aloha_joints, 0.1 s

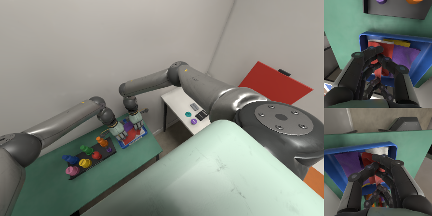R joints 73 18 -105 70 -68 2 -40, 506 -101 66, -18 6 -98, -98 -5 18, 0, tips 0 -7 145, 23 -4 144, 0 8 149, -23 -3 145. L joints 71 6 -104 62 -70 1 -31, 499 11 65, -18 -7 -98, 98 3 -19, 0, tips 0 8 145, 23 3 145, 0 -8 149, -23 4 145. Torso joints 869. Base. Camera 117 -41 805, 48 -32 -82, -55 -83 0
[1.239, 0.106, -1.811, 1.090, -1.214, 0.024, -0.541, 0.00, 0.000, 0.008, 0.145, 0.023, 0.003, 0.145, 0.000, -0.008, 0.149, -0.023, 0.004, 0.145, 1.271, 0.313, -1.841, 1.229, -1.192, 0.030, -0.692, 0.00, 0.000, -0.007, 0.145, 0.023, -0.004, 0.144, 0.000, 0.008, 0.149, -0.023, -0.003, 0.145, 0.869, 0.000, 0.000, 0.000]

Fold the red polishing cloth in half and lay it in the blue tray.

[1.242, 0.137, -1.796, 1.164, -1.219, -0.004, -0.504, 0.00, 0.000, 0.000, 0.141, 0.023, 0.003, 0.145, 0.000, 0.002, 0.144, -0.023, 0.004, 0.145, 1.275, 0.346, -1.830, 1.305, -1.193, -0.001, -0.657, 0.00, 0.000, 0.003, 0.140, 0.023, -0.004, 0.144, 0.000, -0.003, 0.145, -0.023, -0.004, 0.145, 0.869, 0.000, 0.000, 0.000]
